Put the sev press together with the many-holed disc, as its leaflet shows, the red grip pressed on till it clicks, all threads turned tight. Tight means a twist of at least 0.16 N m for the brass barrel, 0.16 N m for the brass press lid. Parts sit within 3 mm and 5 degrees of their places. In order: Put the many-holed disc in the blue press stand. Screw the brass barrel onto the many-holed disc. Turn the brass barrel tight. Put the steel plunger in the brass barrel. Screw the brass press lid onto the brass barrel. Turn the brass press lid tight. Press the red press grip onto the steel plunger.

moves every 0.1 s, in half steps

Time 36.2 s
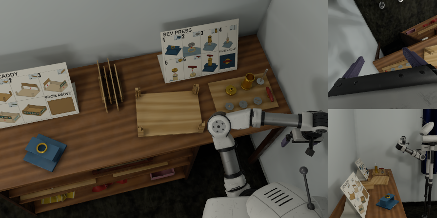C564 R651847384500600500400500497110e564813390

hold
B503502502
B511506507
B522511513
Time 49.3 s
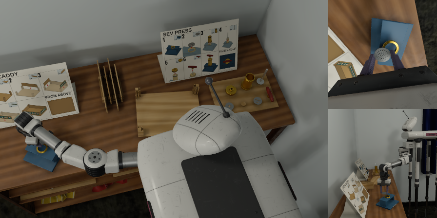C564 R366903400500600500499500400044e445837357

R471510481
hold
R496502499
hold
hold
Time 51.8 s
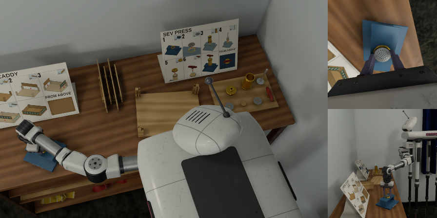C564 R367908394500600500499500400044e446839351

hold
hold
hold
R500500500500500500524
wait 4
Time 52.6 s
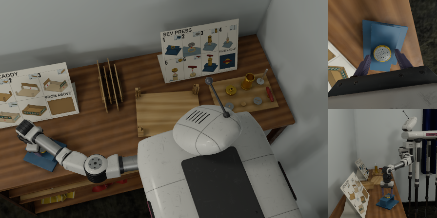C564 R367908394500600500499500400068e446839351

hold
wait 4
R502490501
R509478505500498500500
R527470518500490500500
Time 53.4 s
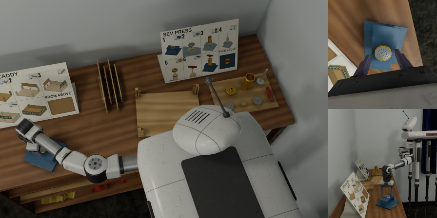C564 R369905395500600500500500400068e446838351

R550468534500482500500
R575470550500472500500
R595470562500464500500
R608476568498460499500
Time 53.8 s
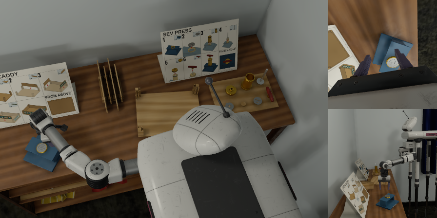C564 R381900404499600500517500402068e449832344

R614478570500460497500
R618482571500460497500
R618484568501458498500
R618486568501458498500
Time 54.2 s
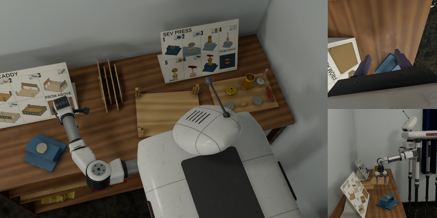C564 R407896419499600500547501412068e450825341

R618488568500458497500
R619488567500458497500
R620490565498458499500
R619490564500460500500
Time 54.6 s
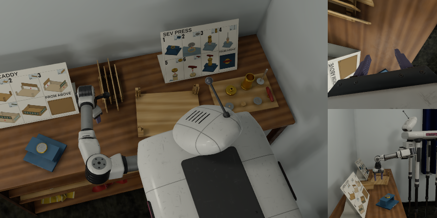C564 R427894431500600500568500427068e450819345

R620492562500460500500
R619492561501460498500
R620494559500458497500
R620494557500460497500e494484566
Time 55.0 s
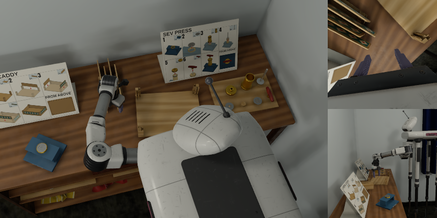C564 R451892443500600500586500448068e449814356

R621494555500460500500e489508569
R621494555500460500500e491508576
R622496554500460500500e497496587
R622496551500460500500
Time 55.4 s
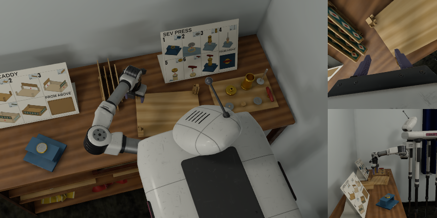C564 R479891456499600500597501477068e448813371

R623496549500460500500e507502600
R623496549501460498500e507518600
R623498549501460498500e518514609
R623498546500462500500e531496612
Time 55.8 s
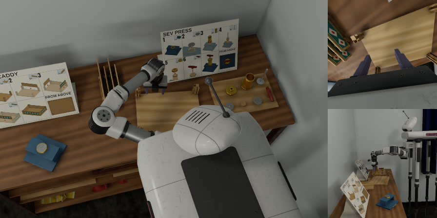C564 R503890466500600500600500504068e451814392

R624498545500462500500
R624498545501462498500
R624500545501462498500
R627500542500462500500
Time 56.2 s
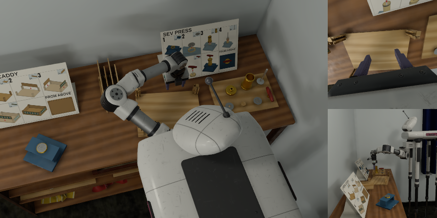C564 R529890475500600500596500530068e461811415

R628500540500462500500e570516606
R628500540500464500500e571534602
R627504539501464498500e582528595
R628504537501466498500e594510587
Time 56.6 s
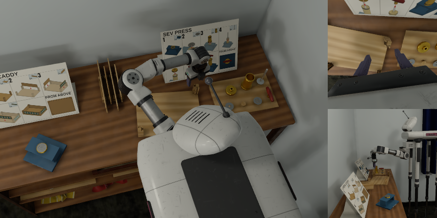C564 R554891483500600500585500553068e476815435

R629504533500466500500e602504578
R629504533500466500500e607508572
R629506533500466500500
R630506532501468498500
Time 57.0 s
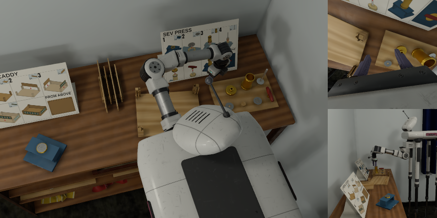C564 R580892490500600499570501571068e498817450

R632510530501470498500
R633510529500470500500
R630514529500472500500
R626514525501476498500
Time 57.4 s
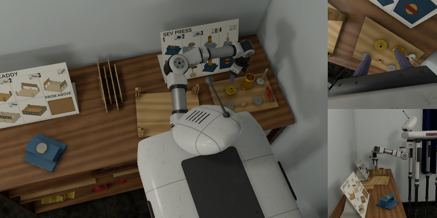C564 R604893495500600499557501582068e523820458

R617518523503480500500
R597516519503486500500
R576516515500492500500
R551514511501496498500
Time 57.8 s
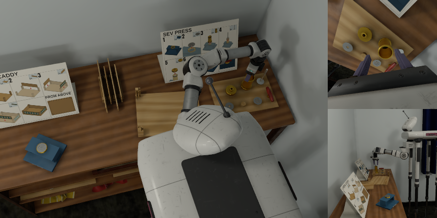C564 R625897499499600499547501588068e544825460

R532510506501498498500
R513506503
hold
hold
hold
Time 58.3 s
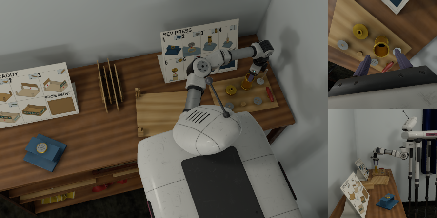C564 R628898499500600500546500589068e548827459

hold
R496508502
R493522502
R493542502
R496552502
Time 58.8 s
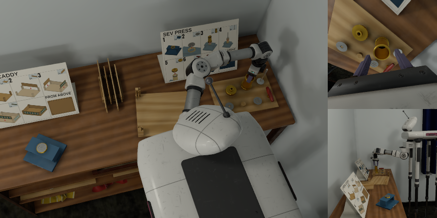C564 R627902500500600500547500588068e548829460

R497548500
R500532500
R501514498
hold
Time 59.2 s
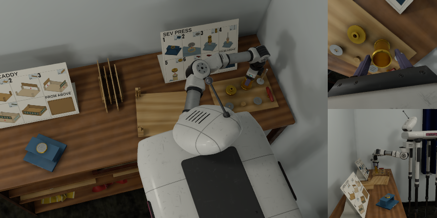C564 R627909500500600500547500588068e548832460

hold
R499500502500500500470
hold
hold
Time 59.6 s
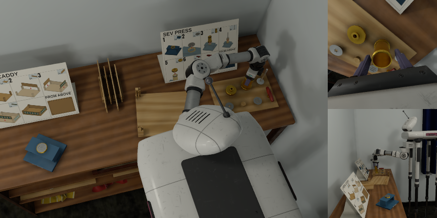C564 R627909500500600500547500588068e548832460

hold
hold
hold
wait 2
R500490500
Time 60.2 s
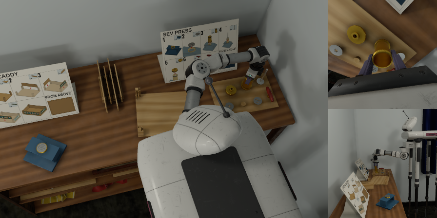C564 R627909500500600500547500588049e548832460

R496476499
R481454497500494500500
R460440492500486500500
R428432486500476500500
